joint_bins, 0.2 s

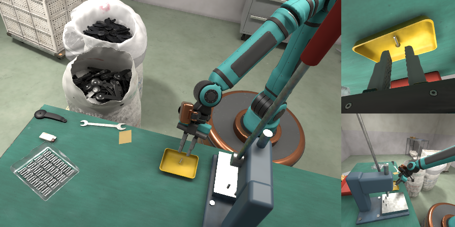R joints 42 -2 128 41 27 -62, 556 -362 48, 58 -13 -80, 21 98 0, 22. Camera 1132 -366 846, -68 -8 -73, -23 97 11

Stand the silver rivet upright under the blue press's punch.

128 128 129 131 127 125 50
